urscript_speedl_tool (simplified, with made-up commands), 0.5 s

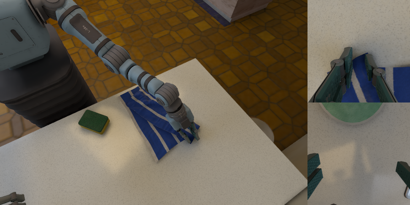R -453 600 -36, 0 100 0, -85 0 -52, 120. L 139 674 227, 44 83 -33, -83 24 -51, 22. Camera 678, -1 87 49, 100 1 0

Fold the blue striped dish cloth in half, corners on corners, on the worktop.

right: speedl(in_tool([0.000, 0.000, 0.000, 0.00, 0.00, 0.00]), a=5)
right: rq_move(0)
left: speedl(in_tool([-0.002, -0.010, 0.004, 0.01, -0.02, 0.30]), a=5)
left: rq_move(242)
